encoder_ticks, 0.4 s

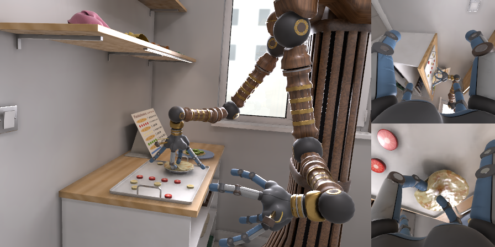R joints 37 34 -91 96 30 -103 150, 550 -69 45, -1 -17 -99, -6 -98 17, 37, tips 0 -31 162, 141 0 162, 0 26 162, -141 0 162. L joints 25 -14 64 96 88 -107 131, 239 561 142, 92 -31 -25, 39 62 67, 195, tips 0 110 179, 110 0 179, 0 -110 179, -110 0 179. Torso joints 519. Base. Camera 213 1417 512, 20 -97 -16, -98 -21 5
2467,2439,1015,3140,2384,880,3753,37,0,-31,162,141,0,162,0,26,162,-141,0,162,2337,1884,2777,3139,3045,836,3536,195,0,110,179,110,0,179,0,-110,179,-110,0,179,519,0,0,2048

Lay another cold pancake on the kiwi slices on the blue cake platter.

2492,2431,1011,3148,2389,899,3736,24,0,-21,163,146,0,157,0,21,163,-146,0,158,2337,1884,2776,3139,3045,836,3536,195,0,110,179,110,0,179,0,-110,179,-110,0,179,519,0,0,2048
